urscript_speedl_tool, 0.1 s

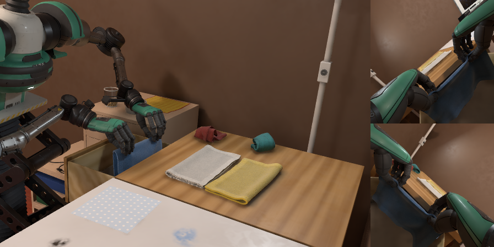R -152 481 1100, 47 88 -9, 86 -48 -15, 0, tips 16 43 123, 22 59 125, 4 57 124, -12 54 122, -27 56 109. L -80 485 1227, 33 88 -35, -61 48 63, 1, tips 16 -41 123, 21 -58 126, 4 -57 125, -12 -51 121, -27 -54 109. Base. Camera 670, 2 33 94, 100 -7 0

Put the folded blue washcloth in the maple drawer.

speedl(in_tool([-0.014, 0.005, 0.083, -0.08, -0.04, 0.06]), a=5) # right
rq_move(255) # right
set_thumb([0.000, 0.000, 0.000]) # right
set_index([0.000, 0.000, 0.000]) # right
set_middle([0.000, 0.000, 0.000]) # right
set_ring([0.000, 0.000, 0.000]) # right
set_little([0.000, 0.000, 0.000]) # right
speedl(in_tool([-0.009, -0.003, 0.080, 0.07, -0.01, -0.02]), a=5) # left
rq_move(255) # left
set_thumb([0.000, 0.000, 0.000]) # left
set_index([0.000, 0.000, 0.000]) # left
set_middle([0.000, 0.000, 0.000]) # left
set_ring([0.000, 0.000, 0.000]) # left
set_little([0.000, 0.000, 0.000]) # left
set_base([0.000, 0.000, 0.00])
